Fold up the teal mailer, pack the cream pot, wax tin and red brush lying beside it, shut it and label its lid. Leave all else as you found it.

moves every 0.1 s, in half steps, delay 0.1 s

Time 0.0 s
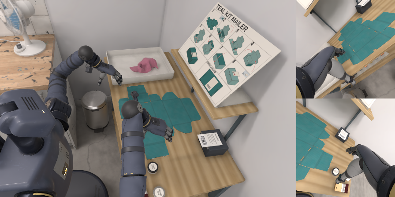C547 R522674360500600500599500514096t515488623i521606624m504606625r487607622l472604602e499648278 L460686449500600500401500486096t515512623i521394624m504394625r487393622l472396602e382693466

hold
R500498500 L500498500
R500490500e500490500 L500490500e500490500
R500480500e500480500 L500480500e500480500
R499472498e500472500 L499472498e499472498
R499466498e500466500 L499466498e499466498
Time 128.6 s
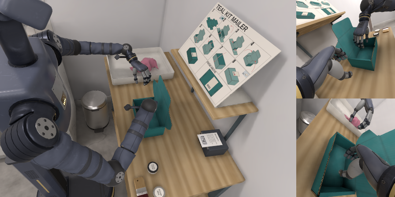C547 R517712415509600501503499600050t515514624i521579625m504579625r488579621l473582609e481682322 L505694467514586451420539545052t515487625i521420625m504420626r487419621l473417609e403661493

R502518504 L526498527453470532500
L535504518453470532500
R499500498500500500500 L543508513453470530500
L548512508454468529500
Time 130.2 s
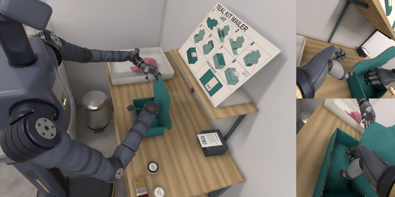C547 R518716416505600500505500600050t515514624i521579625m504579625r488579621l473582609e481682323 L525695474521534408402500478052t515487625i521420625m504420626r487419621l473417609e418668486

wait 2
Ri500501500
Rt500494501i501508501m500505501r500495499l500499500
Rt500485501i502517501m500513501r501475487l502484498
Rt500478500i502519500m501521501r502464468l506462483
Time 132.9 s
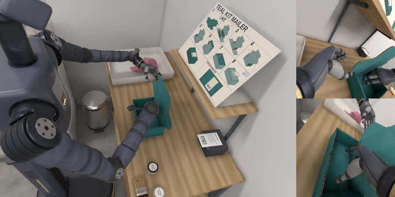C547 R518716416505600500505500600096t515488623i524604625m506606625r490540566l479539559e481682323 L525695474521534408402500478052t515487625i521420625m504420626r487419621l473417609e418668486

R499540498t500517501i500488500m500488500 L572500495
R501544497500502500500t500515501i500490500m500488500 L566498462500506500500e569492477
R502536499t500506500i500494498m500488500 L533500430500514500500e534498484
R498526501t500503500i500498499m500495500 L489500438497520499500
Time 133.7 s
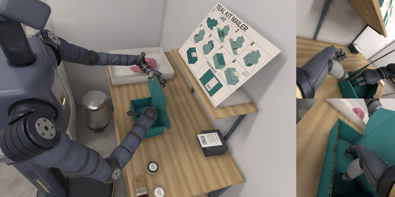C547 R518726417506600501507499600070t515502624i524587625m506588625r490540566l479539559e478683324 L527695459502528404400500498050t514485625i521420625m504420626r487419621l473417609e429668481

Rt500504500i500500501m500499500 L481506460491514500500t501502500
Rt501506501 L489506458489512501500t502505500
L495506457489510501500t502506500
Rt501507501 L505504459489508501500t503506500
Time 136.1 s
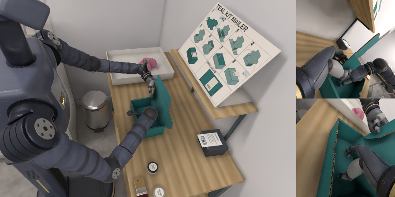C547 R518726417506600501507499600068t515502624i524587625m506583625r490541559l479541554e478683324 L527695440490518402401500510022t516475624i521439625m504438625r487440621l473438610e433673473

Rt500507501m500502500r500500501l500500501 Lt500490498i499506498m500504499r500504500l500504500
Rm500502500r500499502l501499502 Lt500490498i500506499m500505500r500504500l500504500
Rt500506500i500499500r500499503 Li500506499
Rm500501500l500499502 Li500507499m500503500r500503500l500503500
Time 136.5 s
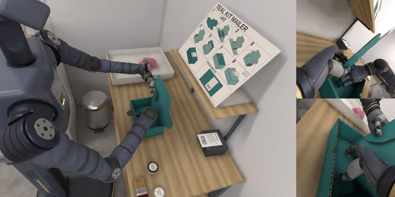C547 R518726417506600501507499600069t515502624i524587625m506585625r490541561l479540555e478683324 L528695440490518402401500510008t515467622i521443624m504444624r487445622l473443610e434673473

Rt500506501r500500502 Lt501494499i500508498m500504499r500504500l500504500
Rr500500502l500500502 Lt501495500i500506499m500503500
L506504503t501497500i500504499r500503500l500503499
L509504504t500499500i499502500m500501501
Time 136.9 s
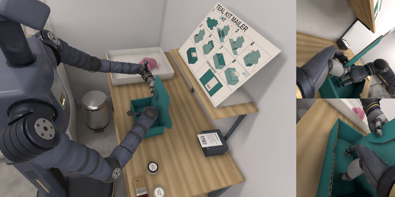C547 R518726417506600501507499600069t515502624i524587625m506586625r490541563l479540557e478683324 L528695440490518402400500510007t516468624i521445625m504446625r487449622l473447609e434673473

Rt501508501i500498501 Lt499500500m500500501l500501500
Rt501511500i500497501m500498500r500500498l500500499 Lt499501500i500501500
Rt501512501r500500497l500500498
Rt501515500i500495500m500497500 Li500500499
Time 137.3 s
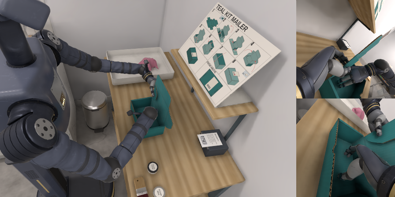C547 R518726417506600501507499600068t515502624i524587625m506585625r490541562l478540556e478683324 L529695440490518402400500510010t515471624i521445625m504446626r487450622l473448609e435673473

Rt501513500i500496500r500500497l501501498 Lt499500500
Rt501511500m500500499l501501498 Lt499500500
Rt500509500i500497500m500501500r499501498l500501498 Li500500501m500499500
Rt500508500i500498500m500502500 Lt500499500
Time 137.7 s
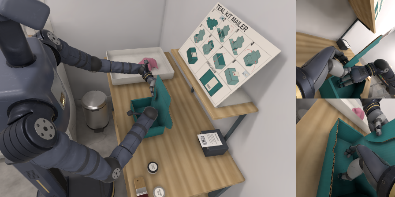C547 R518726417506600501507499600068t515502624i524587625m506584625r490541559l479541554e478683324 L529695440490518402401500510012t515472624i521445625m504446626r487450622l473448609e435673473

Rr500500501l500500501
Rt500507500m500502500r500500502
Rt500506501r500499503l501499502
R504504503i500499501
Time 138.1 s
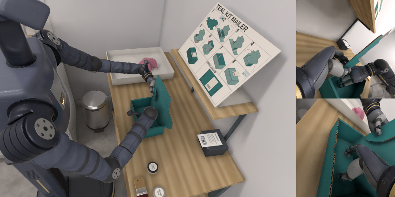C547 R518726417506600501507499600069t515503624i524588625m506586625r490541560l479541555e478683324 L529695440490518402401500510013t515473625i521445626m504445626r487450622l473448609e435673473

Rr500500502l500499502
R504504503
Rt500502500r500500501 L500502500
hold
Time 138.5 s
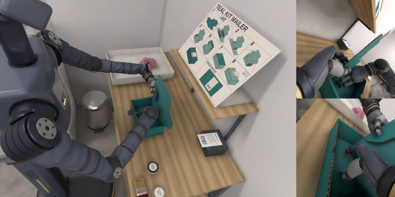C547 R519726417505600501507499600064t515507625i524587626m506586625r490541562l478540557e478683324 L529696441490518402400500510013t516473625i521444626m504445626r487450622l473448609e435673473

hold
Rl501500500
R500500500
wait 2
Rr500500501
L498500501t500499500
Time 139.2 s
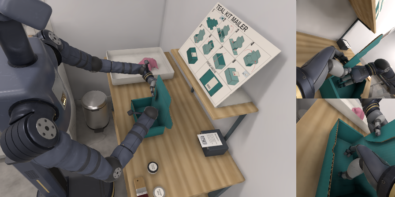C547 R519726417505600501507499600064t515507625i524587626m506586625r490541563l479540557e478683324 L529696441490518402400500510013t516473625i521444626m504445626r487450622l473448609e435673473

Rt500499500i500501500m500502500l500500501 L488502502500492500500
Rt500495500i500505500m500505501r500500502l500500502 L477502503500486500500t500501500i500499500m500499500r500499500l500499500
Rt500493500i500507500m500507501 L476500506500488500500t500502500i500498500m500498500r500498500l500497500
Rt500493500m500506500r500500502 L485500506t500503500i500496500m500496500r500497499l500496500
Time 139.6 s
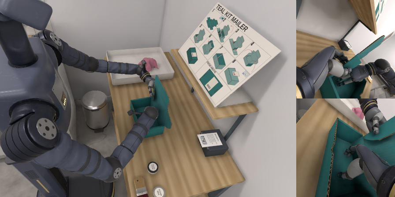C547 R519726417505600501507499600073t515503625i524591626m506591626r490541565l479539559e478683324 L526696441497518402400500503017t516476625i521443626m504444626r487447622l473447609e427675475

Rt500496500l500500501 L493500508t500503500i500495500m500495500r500496500l500495500
L492500511t500509499i500485500m500485500r499480499l500485500
L489500517t500514499i500483500m500482500r500477499l499479500
R500500500 L484500525t499513498i500487499r502485499
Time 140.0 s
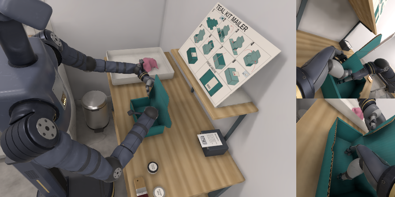C547 R519726417505600501507499600080t515499625i524594626m506594625r490541566l478539560e478683324 L524696444498518402400500502041t516485625i521429626m504429626r486429622l473431610e425675476

L482500535t499505499r501492500l500489499
R500498500 L482500543t500497500r501498500
R493492495500492500500 L476500556t500493501l500498500
R487478489500486500500 L470500566502500499500t500493501
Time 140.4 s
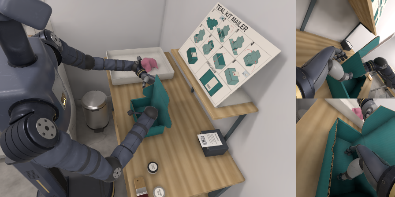C547 R518725417505600501504499600080t515499625i524594626m506594625r490541566l478539560e479683324 L519696453498518402400500502050t515488624i521423625m504423626r488422621l472421609e423673479

R486442487500488500500 L466496550512498501500
R490408485 L465490528523496501500
R492394481e536476478 L463486515528494501500e436472541
R493402470501500497500e543468466 L464486513530492500500e436466541
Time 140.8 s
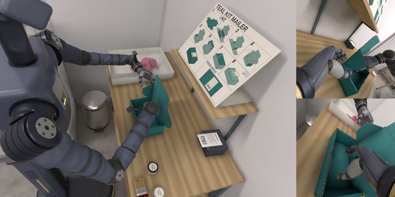C547 R516708414506600501499499600080t515499625i524594626m506594625r490541566l478539560e483680320 L512695461500531405400499499045t515483625i521423625m504423626r488422621l472421609e413669486

R500432441501500493500 L464488513530492500500
R505466411500498491500 L464488513530494500500
R509488395499498489500 L463488511528494501500
R508498392500498487500 L466488509525494500500
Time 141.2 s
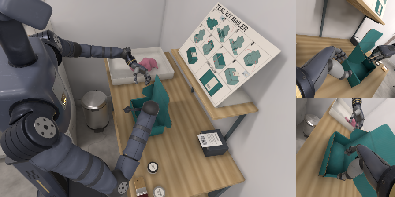C547 R516698400512599502498498600080t515499625i524594626m506594625r490541566l478539560e486677309 L505693464505549413400500495045t515483625i521423625m504423626r488422621l472421609e403663491

R502506390500498487500 L479492507516496500500
R496510391500498487500
R492516393499498485500
R492524396500498487500
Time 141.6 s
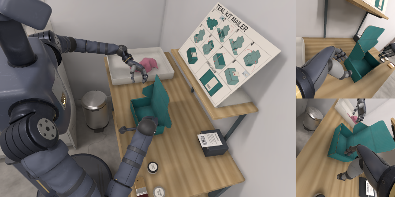C547 R517700374524597502497498600080t515499625i524594626m506594625r490541566l478539560e477674279 L502692465506557418400500492045t515483625i521423625m504423626r488422621l472421609e396657495

R505532400500498487500
R521540405500498487500
R531546406500498487500
R533544414498498488500
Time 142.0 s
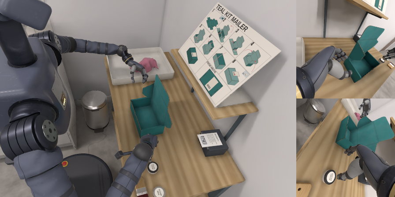C547 R521708352534594503495499600080t515499625i524594626m506594625r490541566l478539560e467666260 L502692465506557418400500492045t515483625i521423625m504423626r488422621l472421609e396657495

R522526447498498492500
R508510482
hold
hold
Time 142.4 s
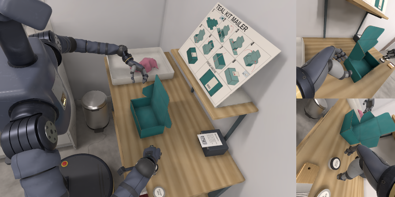C547 R524712346537593503494499600080t515499625i524594626m506594625r490541566l478539560e465663256 L502692465506557418400500492045t515483625i521423625m504423626r488422621l472421609e396657495

hold
hold
L498500496
R498500501 L495498496
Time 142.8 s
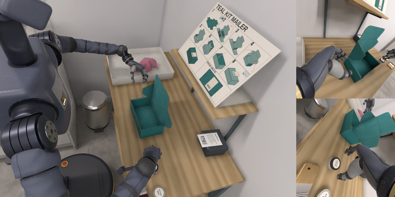C547 R524712346537593503494500600080t515499625i524594626m506594625r490541566l478539560e465663256 L502692465506557418400500492045t515483625i521423625m504423626r488422621l472421609e396657495

R496500502
hold
hold
hold
R498524496t500504500i500497500m500495500
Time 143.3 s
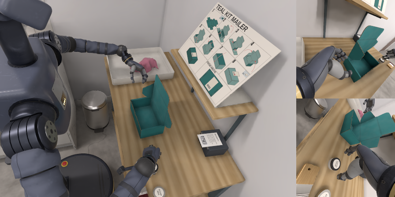C547 R524712346537593503494500600080t515499625i524594626m506594625r490541566l478539560e464663256 L501692465506557418400500492045t515483625i521423625m504423626r488422621l472421609e395656495

R495546496
R496554497t500504500i500497500m500495500e482522509
R497550499t500504500i500497500m500495500 L500498500
R500538500i500497500m500495500
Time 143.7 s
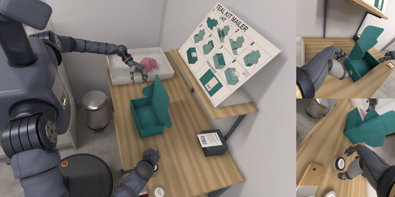C547 R523721345537593503494499600071t515504625i524590626m506589625r490541566l478539560e462666258 L501692465506557418400500492045t515483625i521423625m504423626r488422621l472421609e395656495

R498524501t500504500i500497500m500495500
R500512500t500504500i500497500m500495500
Ri500497500m500495500
Rt500503500i500497500m500495500
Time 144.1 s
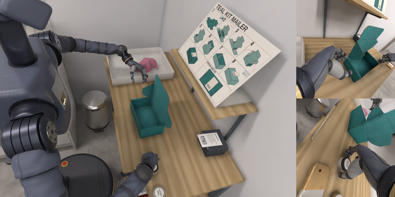C547 R523725345537593503494500600061t515508625i524586626m506582625r490541566l478539560e461668259 L501692465506557418400500492045t515483625i521423625m504423626r488422621l472421609e395656495

Rt500503500i500496500m500495500
Rt500504500m500495500
Rt500504500i500496500m500495500
Rt500504500i500496500m500498500
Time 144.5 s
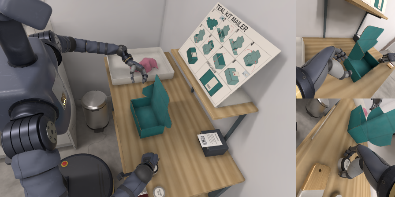C547 R523725345537593503494500600053t515512625i524582626m506577626r490541566l478539560e461668259 L501692465506557418400500492045t515483625i521423625m504423626r488422621l472421609e395656495

Rt500499500i500495500m500500499
Ri500495500
Ri500494500
Ri500494500
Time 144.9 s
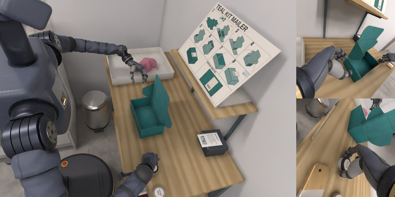C547 R523725345537593503494500600051t515511625i524577626m506577625r490541566l478539560e461668259 L501692465506557418400500492045t515483625i521423625m504423626r488422621l472421609e395656495

Ri500493500m500500501
Ri500493500
Rt500502499i500498499
R499498498t500509499i500497499m500497499r500500499l501500499
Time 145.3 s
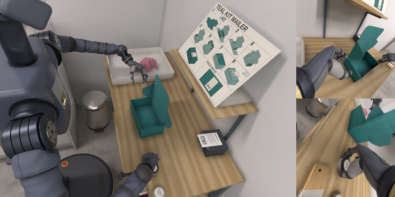C547 R523725345537593503494500600049t515509625i524569626m506577626r490541566l478539560e461668259 L501692465506557418400500492045t515483625i521423625m504423626r488422621l472421609e395656495

R499488498t501515498i499495498m500495498r500500497l501500497
R499472503t501516499i499492498m500494498
R497446515t501514499r500500497l500500497
R493426529500498500500t501515498i499490498m500493498r500500497
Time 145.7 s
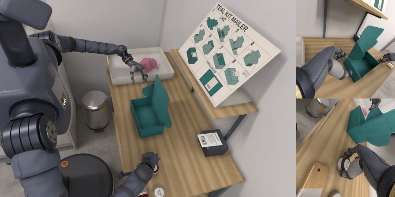C547 R523723345537593503494500600045t515513624i524570625m506575625r490541563l479539557e462667258 L501692465506557418400500492045t515483625i521423625m504423626r488422621l472421609e395656495

R483428548500494500500t501515498l500500498
R473440564500490500500m500493499r500500497l501501498
R468450576500490500500
R473454580500490500500t501516498r500501497l500501498
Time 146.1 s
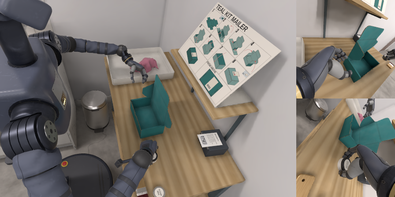C547 R519707357537593505489500599044t515513624i524570625m507575625r490541560l479540554e468669264 L501692465506557418400500492045t515483625i521423625m504423626r488422621l472421609e395656495

R485464583500488500500
R500474589500488500500
R509484593500488500500r499501498l500501498
R513488593502488499500
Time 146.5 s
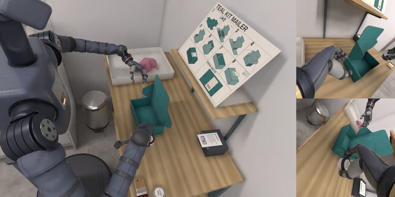C547 R516700376536593507481500598044t515513624i524570625m507575625r490541557l479541552e478674281 L501692465506557418400500492045t515483625i521423625m504423626r488422621l472421609e395656495

R512494594502488499500
R509498593500488500500
R507500594500488500500e526508591
R506500588502490499500
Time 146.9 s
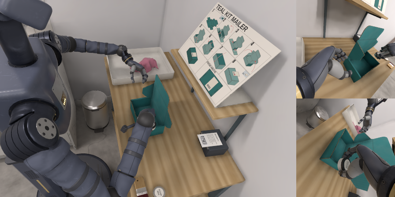C547 R519699396536593510472500596044t515513624i524570625m507575625r490542556l478542551e485676301 L501692465506557418400500492045t515483625i521423625m504423626r488422621l472421609e395656495

R503500555502494499500
hold
hold
Rt502516498r500501500
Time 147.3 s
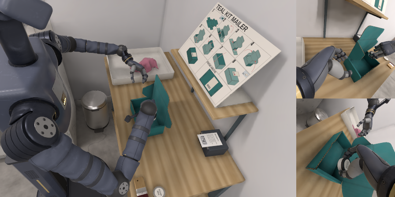C547 R519699406535593512468500595044t515513624i524570625m507575625r490542556l478542551e487676307 L501692465506557418400500492045t515483625i521423625m504423626r488422621l472421609e395656495

hold
hold
R508528507
R516554509
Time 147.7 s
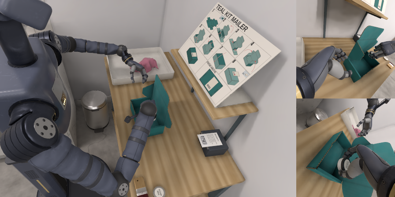C547 R519700406536593513468499595044t516513624i524570625m507575625r490543556l478542551e486677307 L501692465506557418400500492045t515483625i521423625m504423626r488422621l472421609e395656495

R520566512
R519566515
R519566515
R517562511
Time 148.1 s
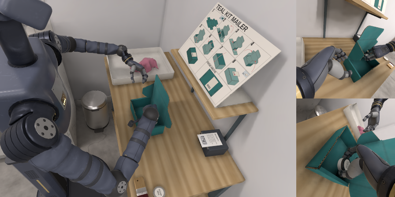C547 R523714409535593512468499595044t516513624i524570625m507575625r490543556l478542551e484679311 L501692465506557418400500492045t515483625i521423625m504423626r488422621l472421609e395656495

R510546506
R503530501
R500518500
R500510500
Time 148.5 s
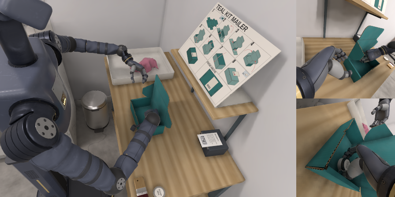C547 R525723410535593512468499595044t516513624i524570625m507575625r490543556l478542551e483680312 L501692465506557418400500492045t515483625i521423625m504423626r488422621l472421609e395656495

R500504500
hold
hold
hold
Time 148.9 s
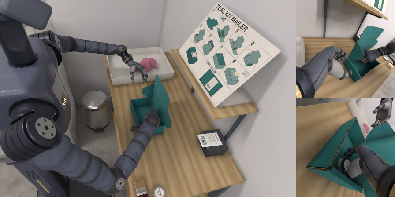C547 R525724410536593512468499595044t516513624i524570625m507575625r490543556l478542551e483680312 L501692465506557418400500492045t515483625i521423625m504423626r488422621l472421609e395656495

Rt501508499i499495499m500497499
Rt500501500i500499500m500499500
Rt500499500i500502500m500502500
Rt500498500i500503500m500503500
Rt500497500i500504500m500504500
Rt500493500i500511500m500508500r500499502l500499501
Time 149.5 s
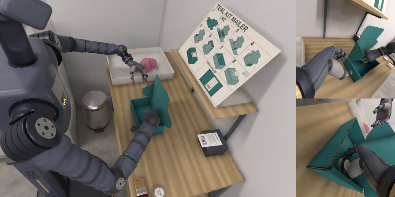C547 R525724410536593512468499595050t516510624i524572626m507577625r490543556l478542551e483680312 L501692465506557418400500492045t515483625i521423625m504423626r488422621l472421609e395656495

Rt500486500i500520500m500515500r500499504l501497503
Rt499489500i500519500m500515500l500499504
Rt499495500r500499506l500499503
Rl500501504
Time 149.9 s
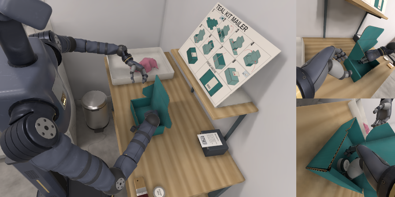C547 R525724410536593512468499595080t515498624i524593626m507593626r490542560l478540554e483680312 L501692465506557418400500492045t515483625i521423625m504423626r488422621l472421609e395656495

R500496500r500499505
R500488500i499500500r500500502
R496470497r500500502l500500501
R487448493
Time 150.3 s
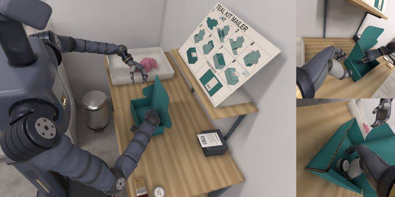C547 R526723410536593512469499595082t515498624i524595626m507595625r490540565l478540558e483680312 L501692465506557418400500492045t515483625i521423625m504423626r488422621l472421609e395656495

R483434489l500499501
R480430484
R479428482
R482430483l501500501
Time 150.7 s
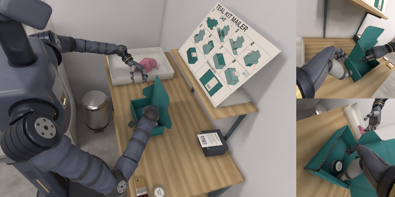C547 R522708408536592513468499595081t515499625i523595626m507595625r490541566l478540559e486678308 L501692465506557418400500492045t515483625i521423625m504423626r488422621l472421609e396656495

R483446464
R486472428
R490492401499500503500
R492498393e472490406
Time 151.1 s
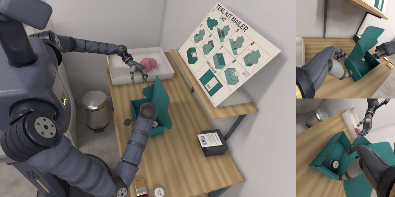C547 R518699397536593512469499595082t515498624i523595626m507595625r490541566l479540559e485675295 L501692465506557418400500492045t515483625i521423625m504423626r488422621l472421609e396656495

R497502393499504507500e470486410
R503504396498508513500e470478414
R509504398497510515500
R512506396495510516500
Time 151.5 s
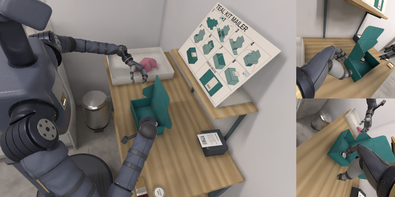C547 R518699373530595511472498596082t515498624i523595626m507595625r490541566l479540559e478671276 L501692465506557418400500492045t515483625i521423625m504423626r488422621l472421609e395656495

R511508394495510516500
R511506394497510515500
R512508396498510517500
R516514398496512518500
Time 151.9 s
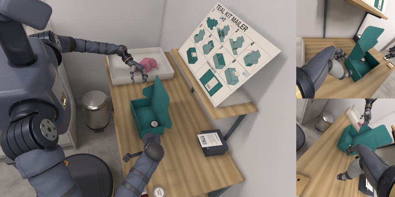C547 R520700350520598506480498598082t515498624i523595626m507595625r490541566l479540559e472662260 L501692465506557418400500492045t515483625i521423625m504423626r488422621l472421609e395656495

R525526403495512516500
R532538408495512516500
R537546412496512518500
R538548414496510518500
